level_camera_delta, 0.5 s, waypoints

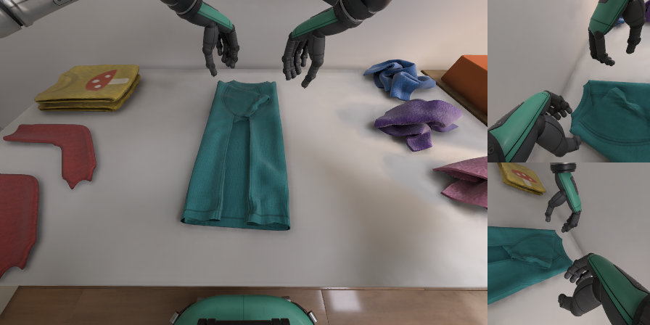R 127 209 401, 1 100 -1, -59 1 81, 31, tips 15 24 124, 21 69 125, 4 70 126, -13 69 122, -27 72 109. L -55 215 468, 1 100 0, -66 0 -75, 46, tips 15 -16 124, 21 -77 126, 4 -77 125, -12 -78 121, -27 -80 109. Base. Head 0 32. Camera 1085, 0 81 59, 100 0 0

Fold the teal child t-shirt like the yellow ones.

R457509569501514500501t500500500i500500500m500500500r500500500l500499500 L496507511500486500499t500500500i500500500m500500500r500500500l500500500 B500500500
